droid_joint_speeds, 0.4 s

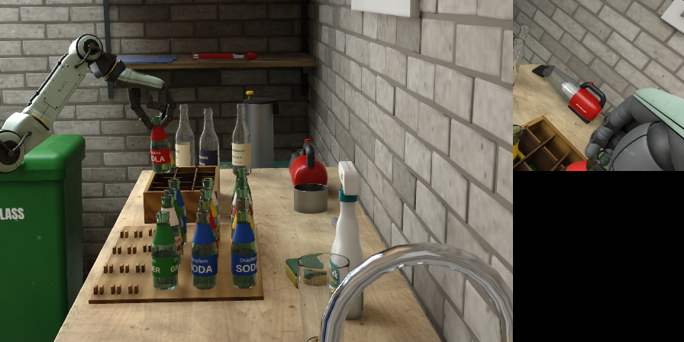R joints 24 22 113 -23 -88 24, 617 -314 1141, 17 -17 -97, 53 -81 24, 16, tips 20 37 149, 31 71 149, 7 74 150, -13 52 67. Torso joints 770. Base. Camera -1303 -1178 1466, 93 29 -22, 29 -96 -1

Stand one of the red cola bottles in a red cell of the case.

[-0.03, -0.01, -0.02, -0.02, 0.03, 0.05, 0.99, -0.002, -0.001, 0.002, 0.000, 0.000, 0.000, 0.000, 0.000, 0.000, 0.000, 0.000, 0.000, 0.000, 0.000, 0.000, 0.000]
